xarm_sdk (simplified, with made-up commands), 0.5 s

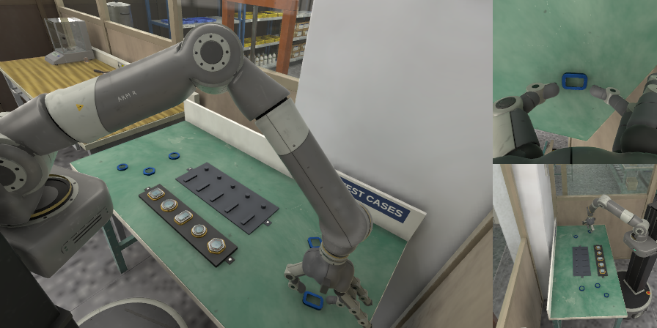R 222 -593 26, 0 0 -100, -6 -100 0, 52, tips 0 -39 161, 30 125 157, 0 37 163, -30 124 157. Base. Camera -180 -493 685, 78 22 -58, 31 -95 6
arm.set_servo_cartesian([222.2, -593.1, 26.0, -180.0, 0.0, -3.4])
arm.set_gripper_position(293)
arm.move_thumb(0.0, -39.2, 161.0)
arm.move_index(30.3, 124.6, 157.1)
arm.move_middle(0.0, 36.6, 163.4)
arm.move_ring(-30.3, 124.4, 157.1)
base.move(0.0, 0.0, 0.0)

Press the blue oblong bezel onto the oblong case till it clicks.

arm.set_servo_cartesian([221.6, -592.9, 11.2, -180.1, 0.0, -3.5])
arm.set_gripper_position(295)
arm.move_thumb(0.0, -38.8, 160.9)
arm.move_index(30.3, 124.9, 157.3)
arm.move_middle(0.0, 36.4, 163.4)
arm.move_ring(-30.3, 124.6, 156.8)
base.move(0.1, 0.0, 0.0)
